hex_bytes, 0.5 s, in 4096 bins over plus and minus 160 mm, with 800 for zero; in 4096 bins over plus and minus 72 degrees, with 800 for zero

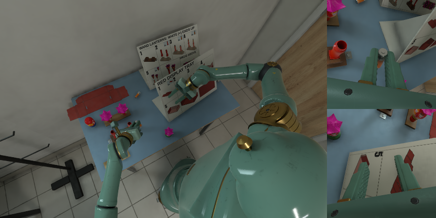R 80 814 427, -62 75 -24, -74 -46 49, 42. L -114 809 279, 24 60 77, 91 -42 4, 13. Base. Camera 997, 3 91 41, 100 -3 0

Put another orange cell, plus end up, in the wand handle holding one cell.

8008008008008008009E680276582F8438C9AB5FFF800800800
